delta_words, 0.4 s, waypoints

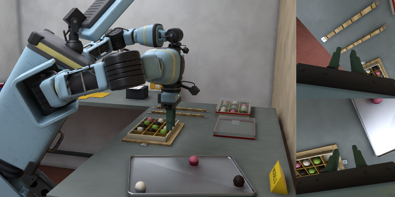R 82 363 1218, 0 100 1, -28 0 -96, 35. L 127 287 1769, 0 100 0, 48 0 -88, 25. Base. Camera 458, 0 22 98, 100 -1 0

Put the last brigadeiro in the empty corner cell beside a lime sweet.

R right 81 up 1 near 128 tipaway 0 L right 0 tipaway 0
